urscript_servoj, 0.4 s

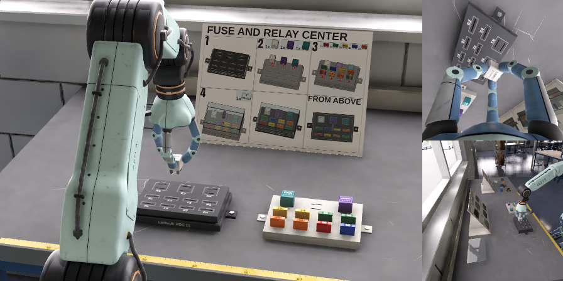R joints -13 25 84 -3 60 7, 517 118 108, 0 0 -100, 99 12 0, 25, tips 0 -18 145, 19 10 145, -19 10 145. Torso joints 172. Base. Camera -665 -417 844, 82 31 -47, 34 -94 -3
servoj([-0.2247, 0.4363, 1.4736, -0.0513, 1.0433, 0.1221])
rq_move(211)
set_thumb([0.000, -0.018, 0.145])
set_index([0.019, 0.010, 0.145])
set_middle([-0.019, 0.010, 0.145])
set_torso([0.172])
set_base([0.000, 0.000, 0.0000])

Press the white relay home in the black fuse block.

servoj([-0.2839, 0.4808, 1.4857, -0.0561, 0.9906, 0.1853])
rq_move(237)
set_thumb([0.000, 0.003, 0.133])
set_index([-0.011, -0.004, 0.125])
set_middle([0.012, -0.004, 0.125])
